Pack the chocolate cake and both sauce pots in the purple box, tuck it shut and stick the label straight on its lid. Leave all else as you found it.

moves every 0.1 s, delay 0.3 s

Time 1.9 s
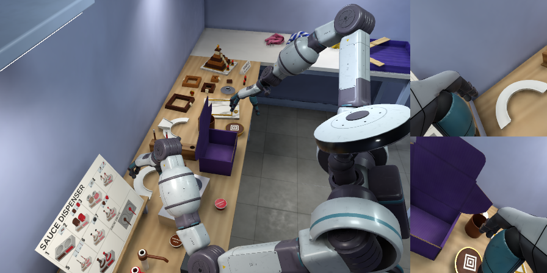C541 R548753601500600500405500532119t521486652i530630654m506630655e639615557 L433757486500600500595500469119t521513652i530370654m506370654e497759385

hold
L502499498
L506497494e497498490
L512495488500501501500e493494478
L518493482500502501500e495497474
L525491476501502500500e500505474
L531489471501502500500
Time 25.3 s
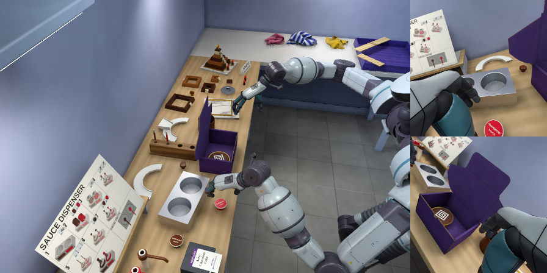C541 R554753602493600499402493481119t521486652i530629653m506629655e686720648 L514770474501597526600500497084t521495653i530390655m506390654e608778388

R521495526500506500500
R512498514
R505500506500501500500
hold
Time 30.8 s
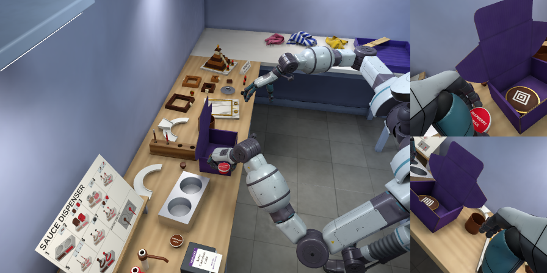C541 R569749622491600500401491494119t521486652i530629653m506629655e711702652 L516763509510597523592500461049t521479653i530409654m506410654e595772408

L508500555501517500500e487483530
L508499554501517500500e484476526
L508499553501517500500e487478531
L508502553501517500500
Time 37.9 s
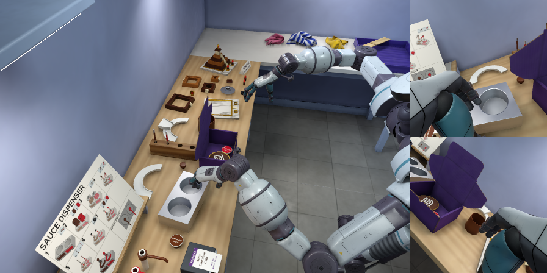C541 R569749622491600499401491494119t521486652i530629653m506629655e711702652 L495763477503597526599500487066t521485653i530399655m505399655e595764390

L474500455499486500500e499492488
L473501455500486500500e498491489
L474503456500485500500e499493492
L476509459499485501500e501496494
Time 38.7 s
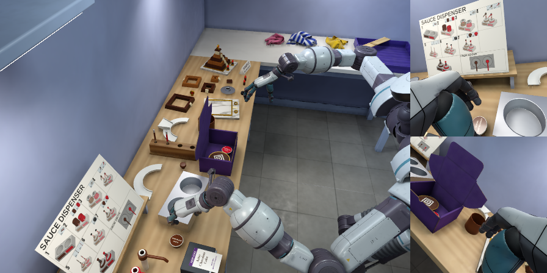C541 R569749622491600499401491494119t521486652i530629653m506629655e711702652 L473765437493596525595500530066t521485653i530399655m505399655e595759381

hold
hold
L497507503500501500500t500501500i500499500m500498500
L494516505500503500500t500505500i500495500m500495500
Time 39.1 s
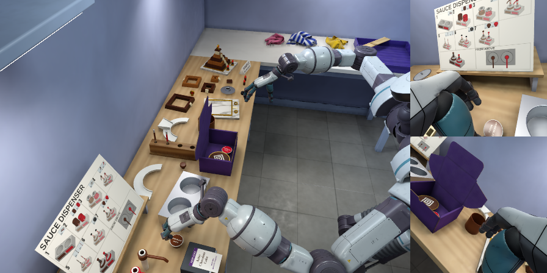C541 R569749622491600499401491494119t521486652i530629653m506629655e711702652 L468770428490596524591499540066t521485653i530399655m505399655e596760380

L491528507499505500500
L489536508499505500500
L491539507500504500500
L495537504
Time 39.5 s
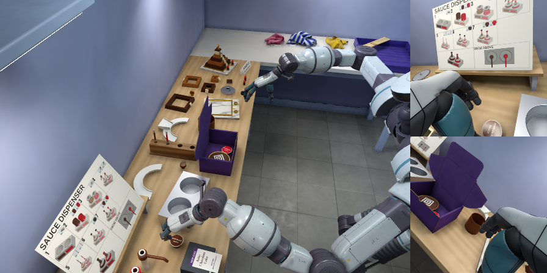C541 R569749622491600499401491494119t521486652i530629653m506629655e711702652 L467773429490597524592500539069t521487653i530397655m505397654e596760382

L498532501500501501500
L500525500
L500516500
L500509501
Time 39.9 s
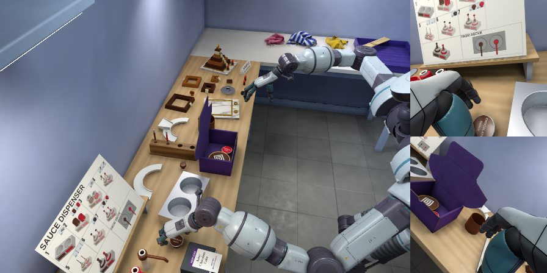C541 R569750622491600499401491494119t521486652i530629653m506629655e711702652 L463789431492597524594500533076t521490653i530394655m505394654e597764385

Le500499497
hold
hold
hold
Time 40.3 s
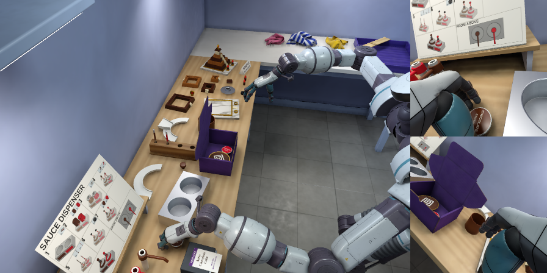C541 R569749622491600499401491494119t521486652i530629653m506629655e711702652 L463797432491597524595500533076t521490653i530394655m505394654e598767386

Lt500497500i500502500m500502500
Lt500493500i500505500m500505500
hold
Lt500495500i500505500m500505500
Lt500496500i500505500m500505500
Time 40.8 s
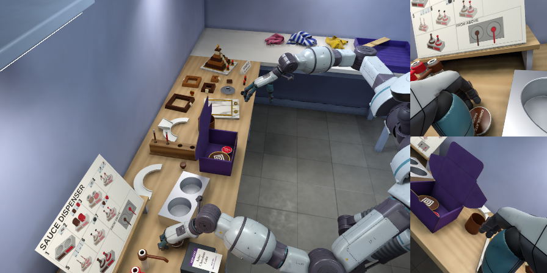C541 R569749622491600499401491494119t521486652i530629653m506629655e711702652 L463797432491597524594500533075t521490653i530394655m505394654e598766385

Li500505500m500505500
Lt500496500i500505500m500505500
Li500505500m500505500
Lt500496500i500505500m500505500
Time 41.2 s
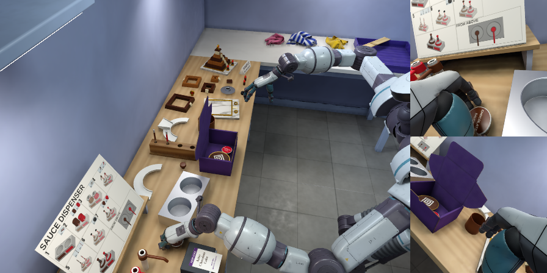C541 R569749622491600499401491494119t521486652i530629653m506629655e711702652 L463797432491597524594500533062t521483653i530400655m505401655e598766385

Lt500496500i500505500m500505500
Lt500501500i500499500m500505500
Lt500498500i500501500m500501500
Lt500494499i500503499
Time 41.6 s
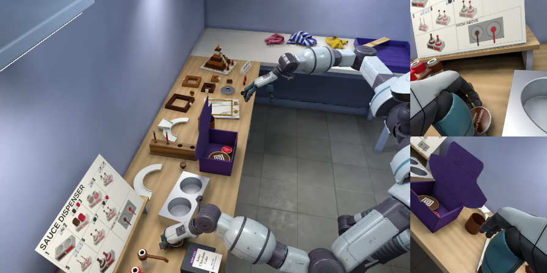C541 R569749622491600499401491494119t521486652i530629653m506629655e711702652 L463797432491597524594500533053t521480653i530406655m506407655e598766385

Lt501489499i500506499m500501499
Li500506499
Lt501490499i499507499m500504499
hold
L500496500t500491499
L500490500
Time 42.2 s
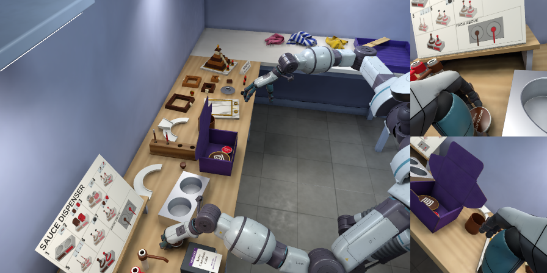C541 R569749622491600499401491494119t521486652i530629653m506629655e711702652 L463797432491597524594500533050t521478653i530407654m505408654e598766385

L500478500
L500467500
L501457501
L504453503
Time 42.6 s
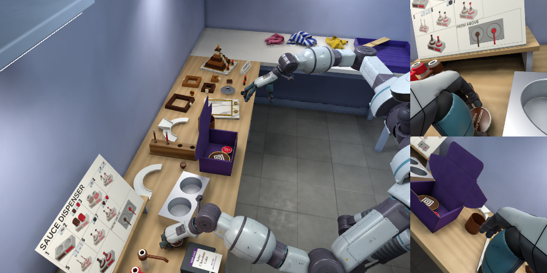C541 R569749622491600499401491494119t521486652i530629653m506629655e711702652 L463795432491597524594500533049t521478653i530408654m505409654e598766385

L510453510500499500500
L517459518
L524469527500498499500e496497503
L529478533500498499500e499501505
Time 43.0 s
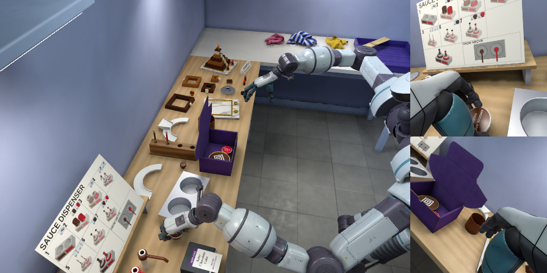C541 R569749622491600499401491494119t521486652i530629653m506629655e711702652 L463778432491597524594501533049t521478653i530408654m505409654e595761384

L533489537500498499500e502508509
L535497539500498499500e504512512
L536501541500498499500e504514514
L536501541500498499500e504513516
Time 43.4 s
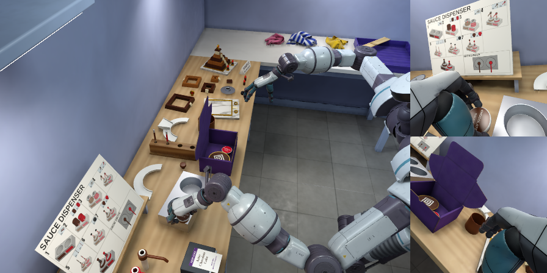C541 R569749622491600499401491494119t521486652i530629653m506629655e711702652 L473764443490597524593501536049t521478653i530408654m505409654e593760385

L537502541500498499500e503513518
L537501542500498499500e502512520
L537502542500498499500e501511522
L535501542500498499500e500510525
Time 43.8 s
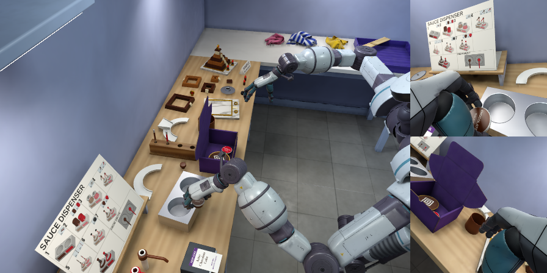C541 R569750622491600499401491494119t521486652i530629653m506629655e711702652 L488763460489597524592501539049t521478653i530408654m505409654e595765391

L528501545500498499500e498507530
L520501548500498499500e495504536
L512501552500498499500e492500541
L506502554500498499500e491497544
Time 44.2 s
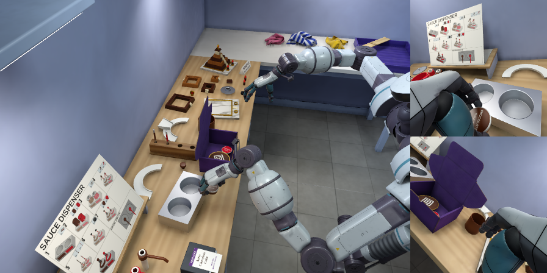C541 R569749622491600500401491494119t521486652i530629653m506629655e711702652 L503763478488597523591501542049t521478653i530408654m505409654e596770400

L502500554500498500500e491494545
L503500554500498500500e488487539
L503499555500498500500e481474528
L503498554500498500500e476464522
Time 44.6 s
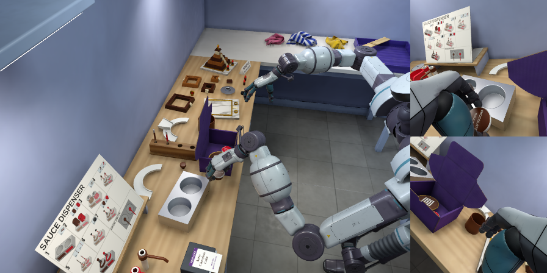C541 R569749622491600500401491494119t521486652i530629653m506629655e711702652 L508763500488597523589500545049t521478653i530408654m505409654e592771417

L502499553500498500500e476461522
L502501553501498500500e483467530
L502499553501498500500e493478540
L503499554501498500500e501486548
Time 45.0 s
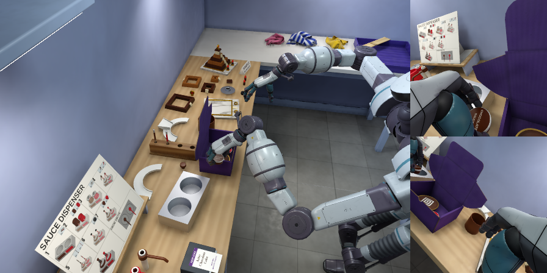C541 R569749622491600500401491494119t521486652i530629653m506629655e711702652 L509763524488597522588500548049t521478653i530408654m505409654e584760431

L503500554501498500500e504487550
L503501554500498501500e502479546
L503503553500498501500t499491499e498468540
L503504549e496462535
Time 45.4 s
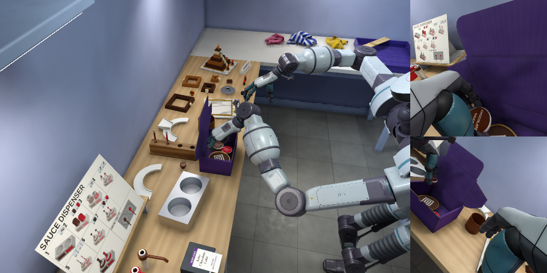C541 R569750622491600500401491494119t521486652i530629653m506629655e711702652 L509763547487597522586500551049t521478653i530408654m505409654e580749448

L502504537501499500500e498467527
L501504524501499500500e499477518
L500502511e499489508
L500501502501500500500e500498501
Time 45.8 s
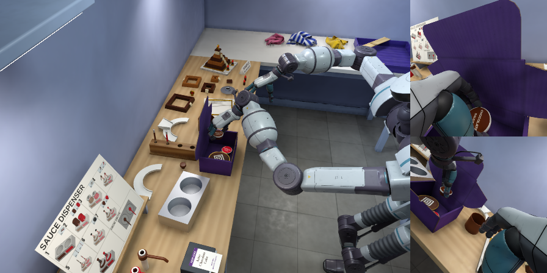C541 R569749622491600500401491494119t521486652i530629653m506629655e711702652 L510765570486597521584500554049t520478653i530408654m505409654e579736467

L499499499e500500498
hold
hold
hold
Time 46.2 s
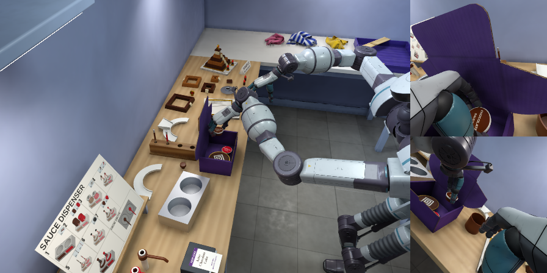C541 R569749622491600499401491494119t521486652i530629653m506629655e711702652 L510766576486597522584500555049t520478653i530408654m505409654e579730472

L499507500e498497499
L499517501e497494497
L498528501e497495497
L498535501e497494497
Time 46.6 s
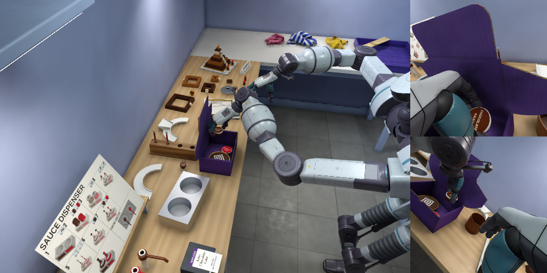C541 R569750622491600499401491494119t521486652i530629653m506629655e711702652 L510766576486597522584500554049t520478653i530408654m505409654e579730472

L499539500e497494498
L500537500e498495500
L500534499500500500500e501502501
L500528499t502491499i500506500e503507502
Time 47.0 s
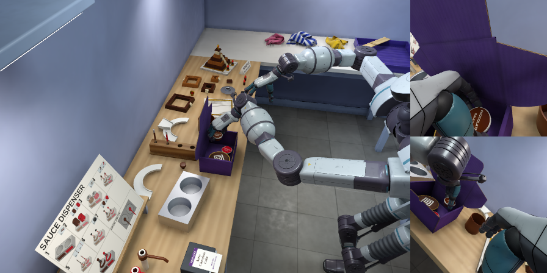C541 R569749622491600499401491494119t521486652i530629653m506629655e711702652 L509777577486597522584500555049t520478653i530408654m505409654e578728471

L500522500
L500517500
L500511500
L501505500
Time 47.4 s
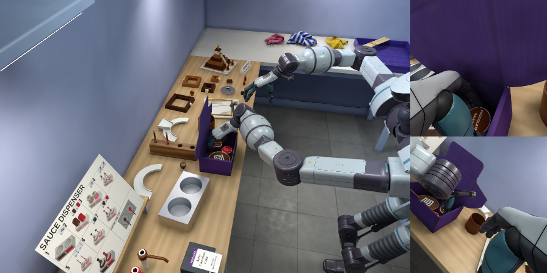C541 R569749622491600500401491494119t521486652i530629653m506629655e711702652 L509792577486597522584500555049t520478653i530408654m505409654e578728471

L500502500
L500502500
hold
hold
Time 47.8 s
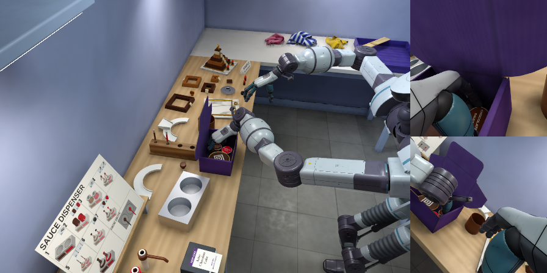C541 R569749622491600499401491494119t521486652i530629653m506629655e711702652 L509797577486597522584500555049t521478653i530408655m505409654e579731472

L500500500
hold
hold
hold
L500500500
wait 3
Lt499491499i500506499
Lt500496500i500503500m500501500
Lt501500500i499500500m500499500
Lt500501500i500499500
Li500499500m500499500
Lt500501500i500499500m500499500
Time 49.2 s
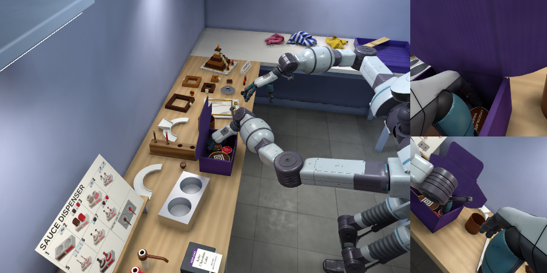C541 R569749622491600499401491494119t521486652i530629653m506629655e711702652 L509797577486597522584500555050t521479653i530408655m505409655e579731472

Lt500501500i500498500m500498500
Lt500505500i500494500m500494500
Lt500508500i500492500m500491500
Lt500506500
Lt500502500i500497500m501496500
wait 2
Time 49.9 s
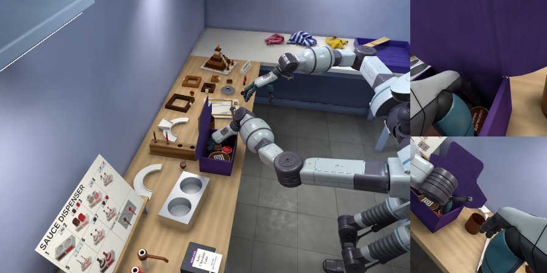C541 R569749622491600499401491494119t521486652i530629653m506629655e711702652 L509797577486597522584500555062t521484653i530401655m505403655e579731472

L500498500t500499500
L500495500
L500486500
L500475500
L500463500
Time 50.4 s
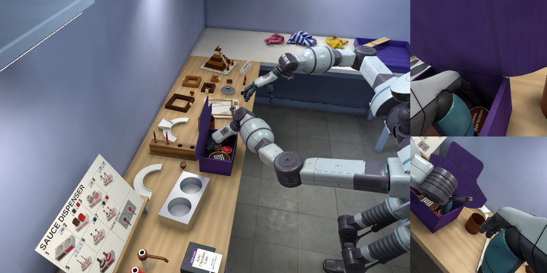C541 R569749622491600499401491494119t521486652i530629653m506629655e711702652 L509797577486597522584500555067t521486653i530398655m506399655e579731472

L500455500e492476497
L501450499499501501500e491472495
L503450497498503502500e489465492
L506452494497506503500e487461486
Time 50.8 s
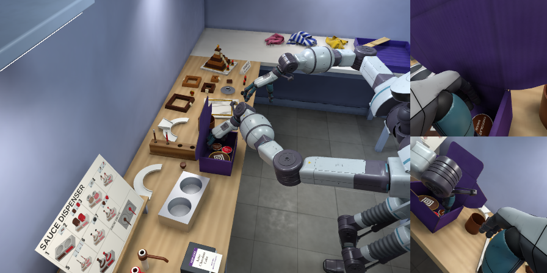C541 R569749622491600499401491494119t521486652i530629653m506629655e711702652 L509786577486597522584500555066t521485653i530398655m506399655e577727471

L509453491495510505500e488464480
L512455488494513506500e489471476
L514455488493514507500e490471475
L512456488493514507500e491471476
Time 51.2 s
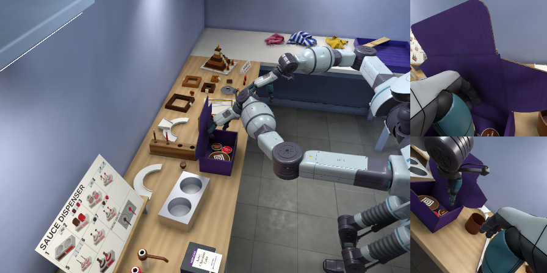C541 R569750622491600499401491494119t521486652i530629653m506629655e711702652 L510765575483596520586504551066t521485653i530398655m506399655e573712466

L508456488493514507500e493470476
L501455488493515507500e494469475
L496455488493515507500e496472475
L492455487493514507500e497479476
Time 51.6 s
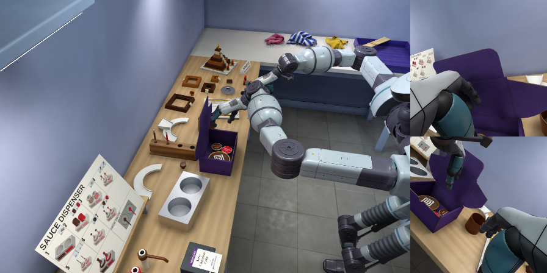C541 R569750622491600499401491494119t521486652i530629653m506629655e711702652 L516745570476596515593518531066t521485653i530398655m506399655e568699456

L490453487494514508500e498477475
L486462490494513507500
L479465494495512507500
L470477500496510505500
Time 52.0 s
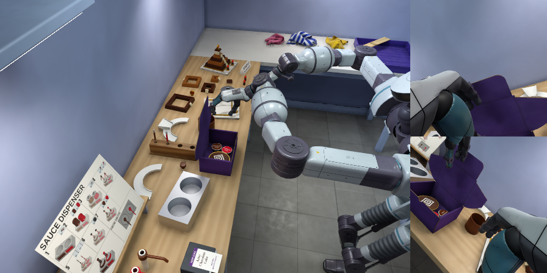C541 R569749622491600499401491494119t521486652i530629653m506629655e711701652 L514724565468594510595531508066t521485653i530398655m506399655e567687445

L461488506497508504500e501493501
L463496508498505503500
L472499507499503502500
L484500504
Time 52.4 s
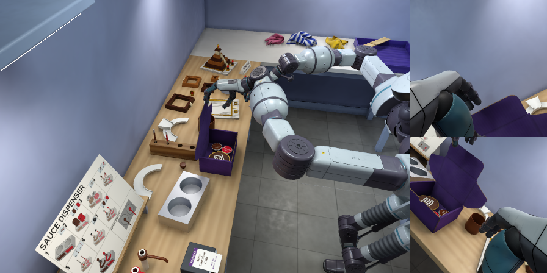C541 R569749622491600499401491494119t521486652i530629653m506629655e711701652 L505710561461592509591540488066t521485653i530398655m506399655e567680439

L494500501
hold
hold
hold
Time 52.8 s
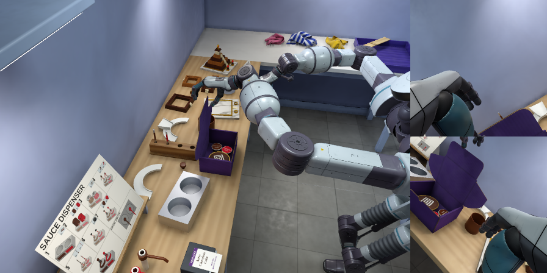C541 R569750622491600499401491494119t521486652i530629653m506629655e711701652 L493709564459591508589541482066t521485653i530398655m506399655e567680442

hold
hold
L500501500
hold
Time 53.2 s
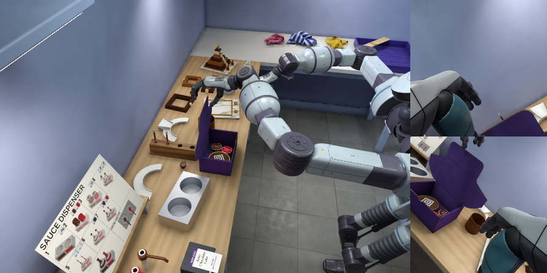C541 R569749622491600499401491494119t521486652i530629653m506629655e711701652 L493709564459591509589542482066t521485653i530398655m506399655e567680442

hold
L500501501m500501500
L500505501t500496500i500503500m500504500
L500509500500501501500t500493500i500506500m500508500
L500514500t500490500i500509500m500510500
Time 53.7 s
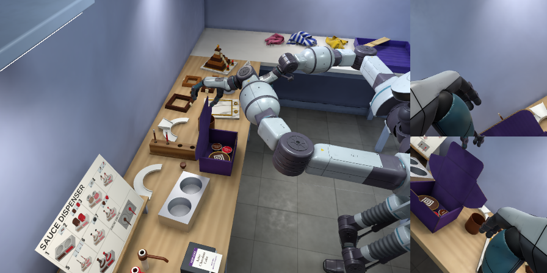C541 R569749622491600499401491494119t521486652i530629653m506629655e711701652 L492709564459591509589542482066t521485653i530398655m506399655e567680442

L500518500t500489500i500511500m500511500e499505498
L500518500t500490500i500511499m500507500e499506499
L500515500t500492500i500507499m500506500
L500510500t500497500i500506500m500504500
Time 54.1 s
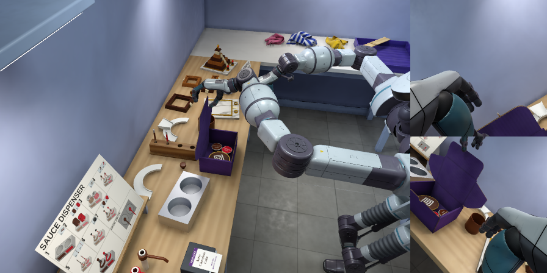C541 R569749622491600499401491494119t521486652i530629653m506629655e711701652 L493713564458590509588543481054t521479653i530403655m506406655e567682441

L500508500t500501500i500500501m500501500
L500504500t500498499i500503499m500502499
L500502500t500499500i500501500m500501500
Lt500498500i500503500m500501500
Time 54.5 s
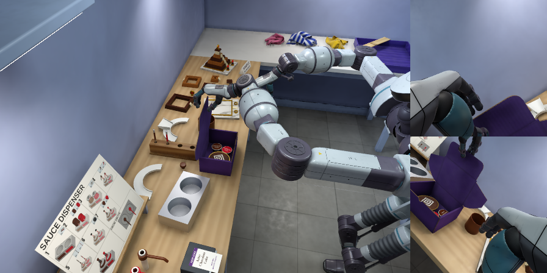C541 R569749622491600499401491494119t521486652i530629653m506629655e711702652 L493719564458590509588543481034t521469653i530414654m506415655e566685441

Lt500495499i500504499m500502499
Lt500499500i500500499m499500500
Li500499500
L500499500m500499501
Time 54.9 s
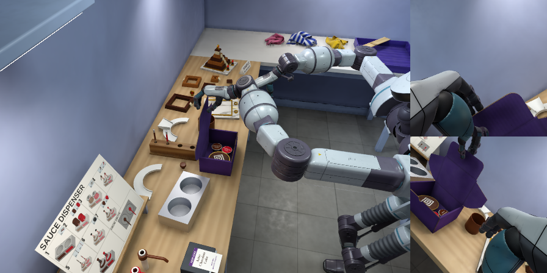C541 R569749622491600499401491494119t521486652i530629653m506629655e711702652 L493720564458590509588543481032t521468653i530417655m506416655e566686441

L500499499
hold
hold
hold
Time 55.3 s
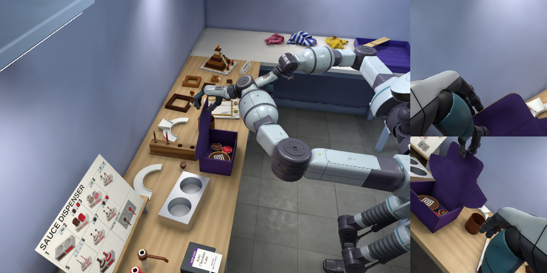C541 R569749622491600499401491494119t521486652i530629653m506629655e711702652 L493720564458590509588543481031t521467653i530416655m506416655e566686441

Lt500497500i500504500m500504500
Lt500495500i500505500m500506500
Li500505500
Lt500496500i500505500m500506500
Lt500496500i500505500m500506500
Lt500496500i500505500m500506500
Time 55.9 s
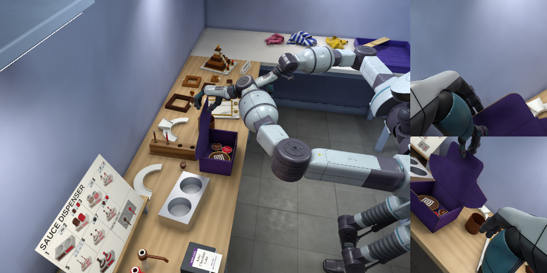C541 R569749622491600499401491494119t521486652i530629653m506629655e711702652 L493720564458590509588543481026t521465653i530419655m506419655e566686441

Lt500496500i500506500m500506500
Lt500496500i500506500m500506500
Lt500496500i500506500m500506500
Lt500496500i500506499m500506499
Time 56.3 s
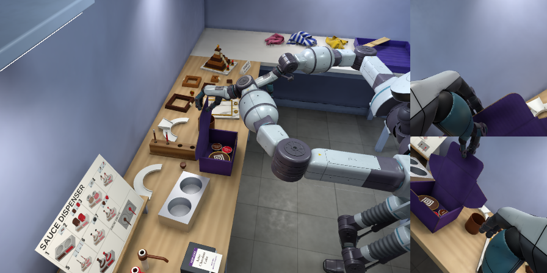C541 R569749622491600499401491494119t521486652i530629653m506629655e711702652 L493720564458590509588543481014t522460653i530425655m506426655e566686441

Lt500496500i500505499
Lt500499500i500501500m500501500
Lt500493498i500504499m500502499
Lt501487496i500508497m500504498
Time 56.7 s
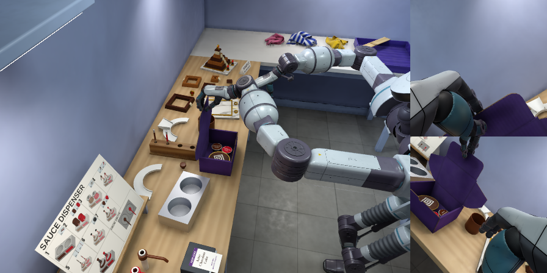C541 R569749622491600499401491494119t521486652i530629653m506629655e711702652 L493720564458590509588543481003t522456653i530432655m506433655e566686441

Lt501484494i499510496m500506497
hold
Lt501484495i499511496m501507497
hold
L503500499500500501500
L508502498500500504500i500510496
L514504497501500507500
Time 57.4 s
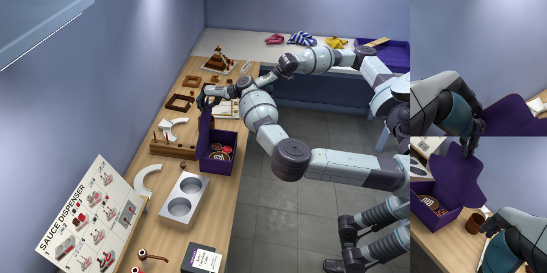C541 R569749622491600499401491494119t521486652i530629653m506629655e711702652 L493720564458590509588543481000t521454653i529435654m506434655e566686441

L522506495502500511500e498505489
L525509494503500514500e498507487
L524512494504500515500e498511490
L521515496504500516500e499513494
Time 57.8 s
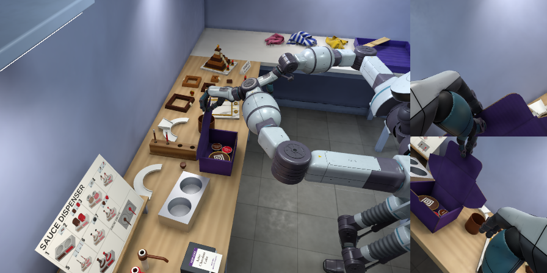C541 R569749622491600499401491494119t521486652i530629653m506629655e711702652 L497720563452587510585549482000t521454653i530435654m506434655e566687439

L518519496504500517500e500516498
L514522497504499518500e500519501
L512526498503499518500e500522505
L509530499503500518500e500524506
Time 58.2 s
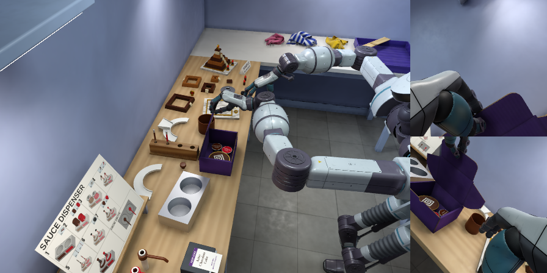C541 R569749622491600499401491494119t521486652i530629653m506629655e711702652 L507723561432572515571569485000t521453653i530434655m506434655e565690434

L505529499504500518500e501524508
L503528499504500518500e502524511
L503527500504499518500e503524514
L502526500504499518500e504530513
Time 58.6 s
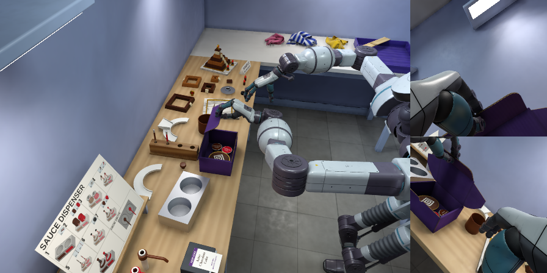C541 R569749622491600500401491494119t521486652i530629653m506629655e711702652 L512730560415550518549587489000t521451652i530433655m506433655e565698434

L500526500504500517500e506538510
L498523501503500515500e507538507
L498518501502500511500e506530505
L498513501501500506500e504520503
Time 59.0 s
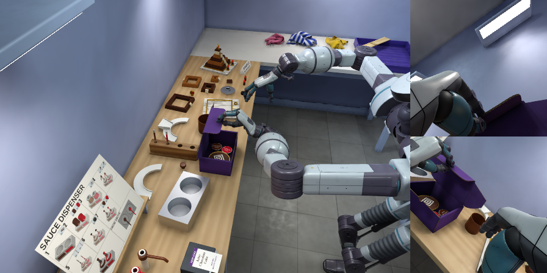C541 R569749622491600500401491494119t521486652i530629653m506629655e711702652 L513739560405524520524597495000t521453653i530434655m506433655e566709439

Lt502484494i500510496m500507497
hold
hold
hold
